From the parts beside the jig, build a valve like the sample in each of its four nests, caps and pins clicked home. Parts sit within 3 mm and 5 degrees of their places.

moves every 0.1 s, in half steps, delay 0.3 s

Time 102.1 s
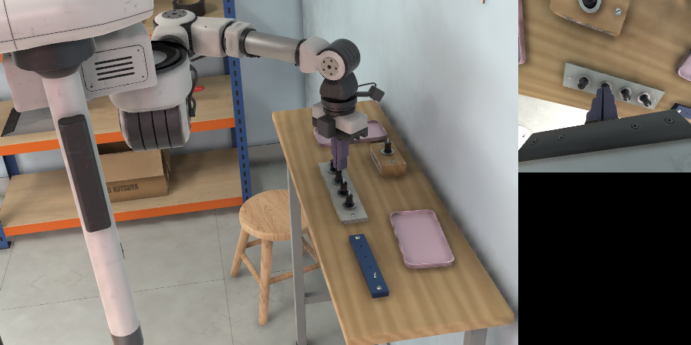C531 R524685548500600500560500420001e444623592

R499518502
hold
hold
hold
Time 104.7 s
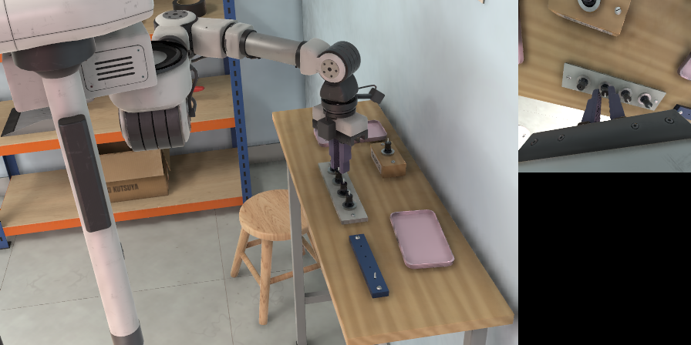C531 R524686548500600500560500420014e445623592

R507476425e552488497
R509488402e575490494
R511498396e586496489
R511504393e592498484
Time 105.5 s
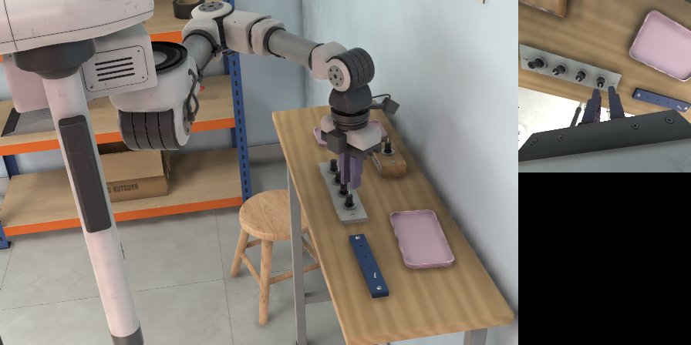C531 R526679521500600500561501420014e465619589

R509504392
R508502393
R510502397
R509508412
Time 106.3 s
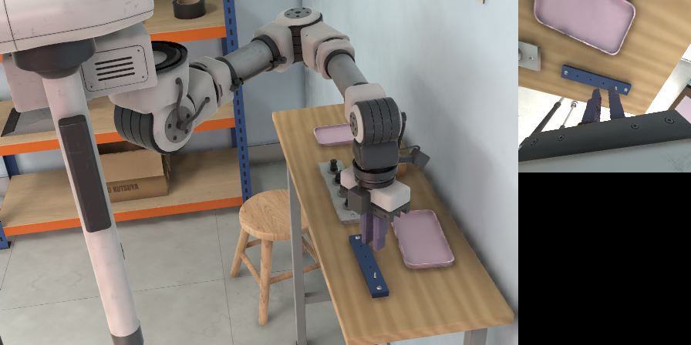C531 R531681477500600501561501420014e507618566

hold
hold
hold
hold
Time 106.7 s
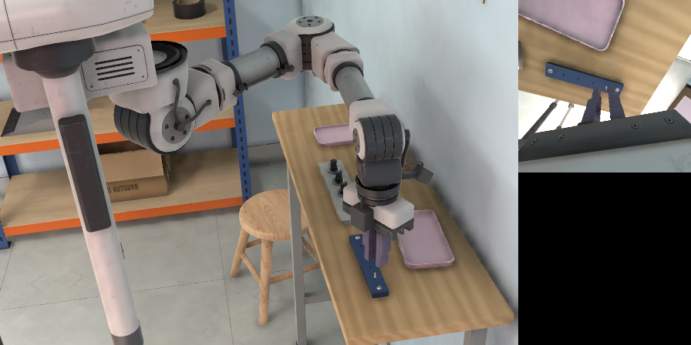C531 R531685473500600501561501420014e512621561

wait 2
R502516501
R503532500
R503534500
R500526500
R500514500
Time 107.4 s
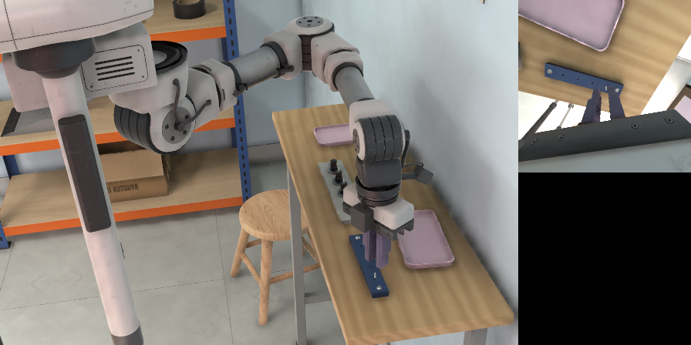C531 R531686473500600501560501420014e512621561

hold
R500500500
R500500500500500500497
hold
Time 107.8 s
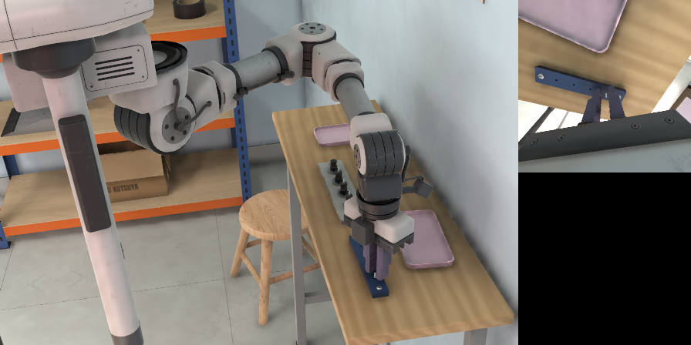C531 R531691473500600501560501420014e512624560

hold
R500500500500500500497
hold
R500500500500500500497
hold
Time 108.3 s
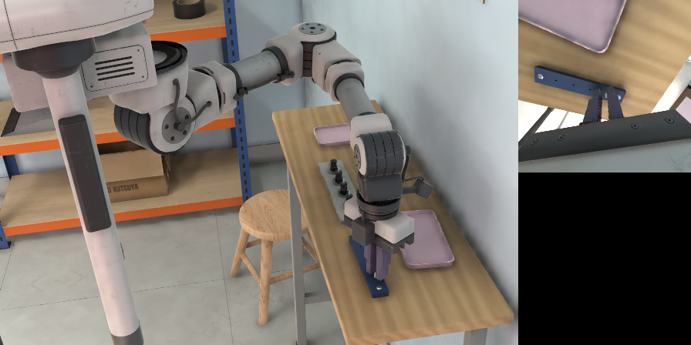C531 R531691473500600501560501420007e512624560

hold
hold
hold
R499492502
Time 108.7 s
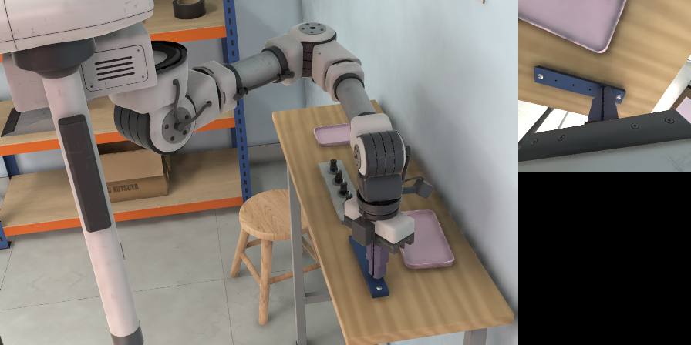C531 R531691473500600501560501420001e512624560

R499482502
R500464500
R499446504
R498432523
R496430549
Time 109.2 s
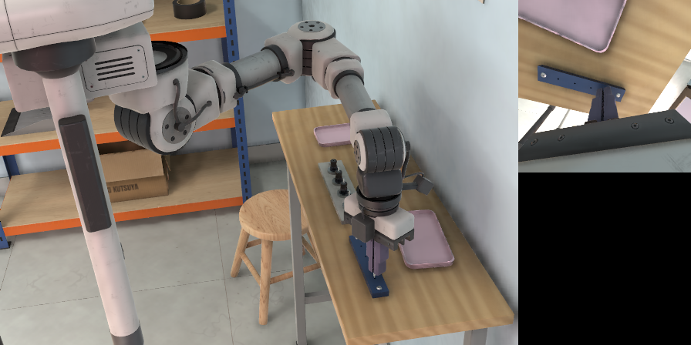C531 R531689473500600501560501420001e512623561

R493454580
R490484600e411506578
R490498610
R489502612
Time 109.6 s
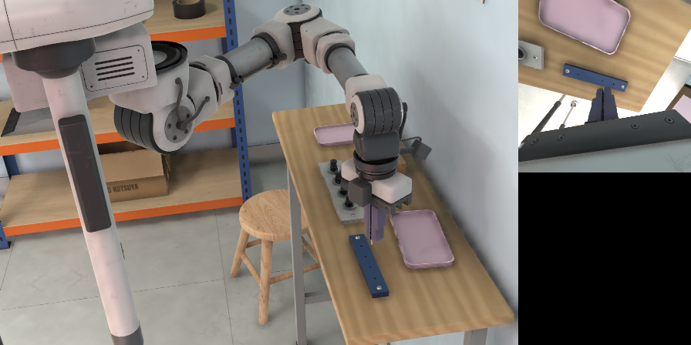C531 R531675480500600500561500420001e507616565

R489500612
R489500612
R490500613
R491500611
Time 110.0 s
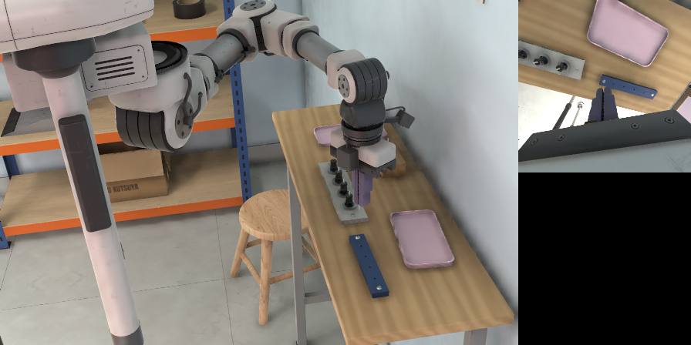C531 R528674507500600500560500420001e481618584

R490500610
R489500612
R489500612
R490500610
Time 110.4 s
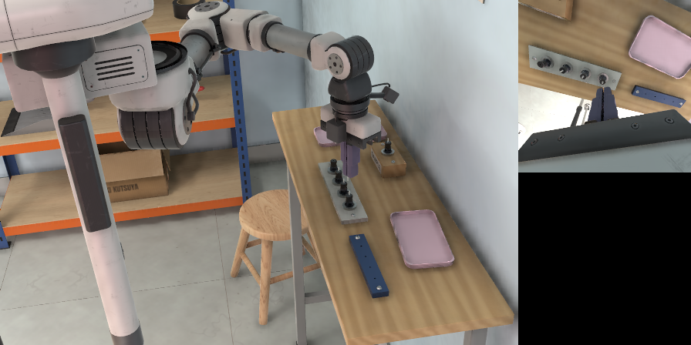C531 R526674528500600500560500420001e463619589

R491506596
R492512577
R497520548
R500524520
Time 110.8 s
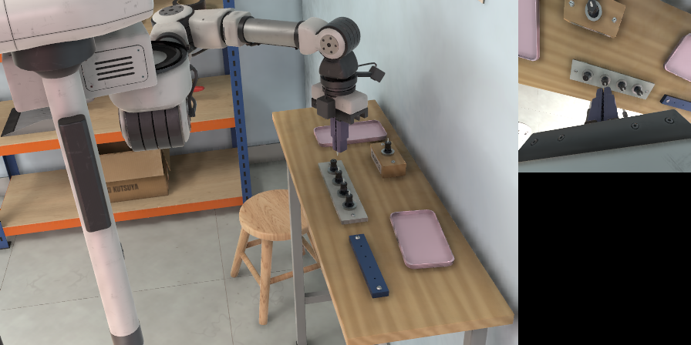C531 R523675553500600499560500420001e441621592

R501516506
hold
hold
hold
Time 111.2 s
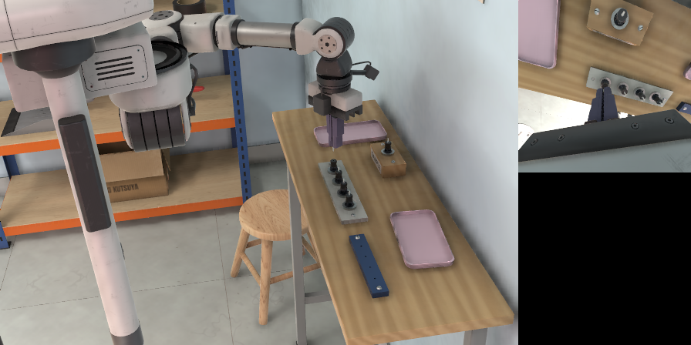C531 R523679560500600500560500420001e438623591

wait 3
R497512498e497512500
R497524498e496518502
R497524500
R502516501
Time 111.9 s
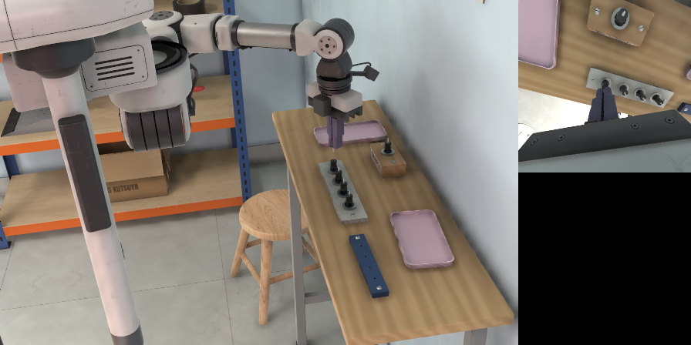C531 R523679560500600500560500420001e438623591

R502510501
R502508501
R502508501
R500508500
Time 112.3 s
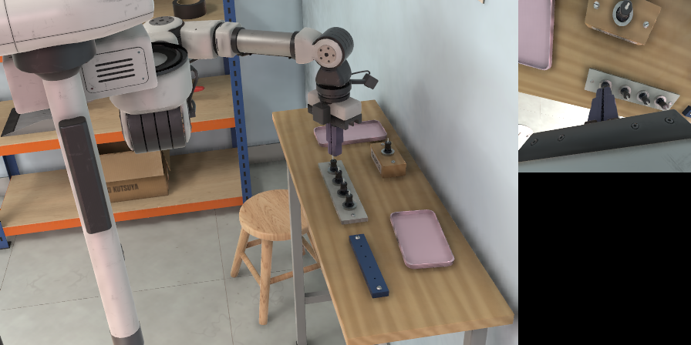C531 R522683560500600500560500420001e438626591

R500506500
hold
hold
R500508500
